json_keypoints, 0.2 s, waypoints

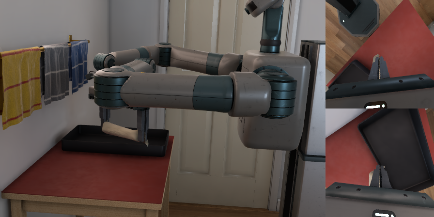R 652 -192 120, 0 0 -100, -58 -82 0, 4. L 475 -64 121, 0 0 -100, 58 82 0, 4. Base. Camera 272 1220 539, 10 -97 -23, -99 -11 3
{"right": {"points": [652.2, -192.0, 240.2, 659.0, -182.4, 120.2, 645.3, -201.8, 120.2]}, "left": {"points": [474.8, -64.1, 240.9, 481.7, -53.8, 121.0, 467.5, -73.7, 120.9]}, "base": [0.0, 0.0, 0.000]}

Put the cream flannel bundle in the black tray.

{"right": {"points": [671.9, -211.6, 241.0, 675.8, -202.6, 121.0, 668.7, -221.3, 121.0]}, "left": {"points": [467.9, -132.8, 241.3, 471.8, -123.7, 121.3, 464.7, -142.4, 121.3]}, "base": [0.2, -0.1, 0.000]}
